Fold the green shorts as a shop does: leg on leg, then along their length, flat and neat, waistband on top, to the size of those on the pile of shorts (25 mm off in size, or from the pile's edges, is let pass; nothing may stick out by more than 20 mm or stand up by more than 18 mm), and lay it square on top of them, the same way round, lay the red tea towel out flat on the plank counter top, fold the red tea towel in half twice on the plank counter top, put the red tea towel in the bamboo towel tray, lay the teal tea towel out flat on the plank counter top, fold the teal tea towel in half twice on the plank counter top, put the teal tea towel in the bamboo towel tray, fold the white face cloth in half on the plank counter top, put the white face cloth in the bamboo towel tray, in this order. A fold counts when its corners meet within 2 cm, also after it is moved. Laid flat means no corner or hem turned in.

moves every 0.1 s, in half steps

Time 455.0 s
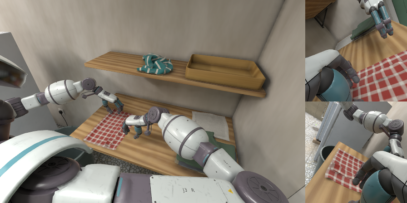C535 R474660397481598510414478546038t522529653i530587654m506589655e566604287 L435663448518598499402518512039t522471653i530411654m506411654e299632415

R558502539501514504500m500498500 L443500465499482496500t500501500i500499500m499500500
R546500541501514504500t500501500m500499500 L455500461497482497500t500497500i500502500m500502500
R535502545503514501500t500505499i500497499m500498499 L464502457499484496500t500499500i500501500m500501500
R524500551502512499500t500499500i500501500m500499500 L475502454499484498500t500499500
R516500554502512499500t500502500i500498500m500498500 L483502451499486498500t500495499i500503500m500502500
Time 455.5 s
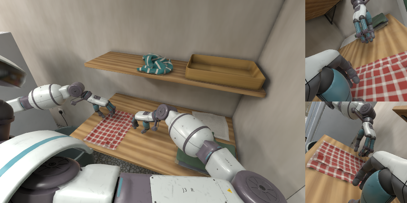C535 R484660409480597513420476555035t522531652i530586654m506586654e566605288 L425663437521598501402521496037t522470653i530412654m506413654e282631405

R507502557503510501500t500498501i500501501m500500501e496508537 L491502450499486498500t500501500i500499500m500499500
R503506558503510501500t500501500m500499500 L497502448501486496500t500497500i500502500m500501500
R494506561502510499500t500505499i500497499m500498499 L502504444501488496500t500502500e481502481
R490506563502512499500t500501500i500499500m500499500 L508504444501488497500t500499500m500501500
R481506566502512499500t500499501 L516504442499486498500t500495499i500503499m500502500
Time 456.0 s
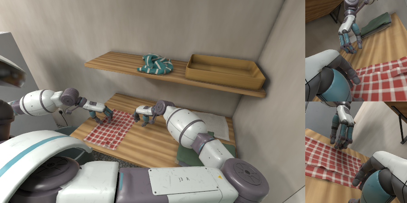C535 R483661425481597516426475563032t522533653i530585654m506585654e564608300 L426663424523597505404523485033t522468653i530415654m506414654e276632400

R473508569501510502500 L521506440499486498500t500501500i500501500m500501500
R466508573503510501500 L529506437501486496500t500499500i500501500
R459508576502510499500t500501500i500499500m500499500e479514573 L535506435501488496500t500503501i500499501m500501501
R448508577502510499500e474512579 L544506432501488497500t500499500m501500500
R443510579503512501500i500499500e468514583 L550506432501486497500t500495499i500503499m500502499
